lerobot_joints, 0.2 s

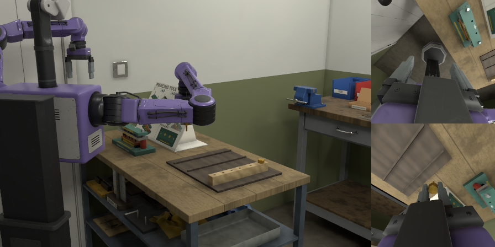R joints 75 81 119 110 -39 -132 -117, 440 -401 177, 0 0 -100, -23 97 0, 25. L joints 151 20 54 86 1 -110 83, 461 89 361, 0 0 -100, 0 -100 0, 94. Torso joints 750. Base. Camera -1212 -800 621, 94 23 -26, 23 -97 -1
{"right_j1.pos": 75.3, "right_j2.pos": 81.3, "right_j3.pos": 118.8, "right_j4.pos": 110.0, "right_j5.pos": -39.2, "right_j6.pos": -131.6, "right_j7.pos": -117.0, "right_grip.pos": 26, "left_j1.pos": 150.9, "left_j2.pos": 20.2, "left_j3.pos": 54.0, "left_j4.pos": 86.4, "left_j5.pos": 0.8, "left_j6.pos": -110.3, "left_j7.pos": 83.1, "left_grip.pos": 100, "t1.pos": 750.4, "forward.pos": 0.0, "left.pos": 0.0, "turn_left.pos": 0.0}

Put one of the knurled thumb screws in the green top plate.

{"right_j1.pos": 77.8, "right_j2.pos": 69.1, "right_j3.pos": 117.2, "right_j4.pos": 108.5, "right_j5.pos": -39.1, "right_j6.pos": -134.8, "right_j7.pos": -122.1, "right_grip.pos": 0, "left_j1.pos": 150.9, "left_j2.pos": 20.3, "left_j3.pos": 54.0, "left_j4.pos": 86.4, "left_j5.pos": 0.8, "left_j6.pos": -110.3, "left_j7.pos": 83.0, "left_grip.pos": 100, "t1.pos": 750.5, "forward.pos": 0.1, "left.pos": 0.0, "turn_left.pos": 0.0}
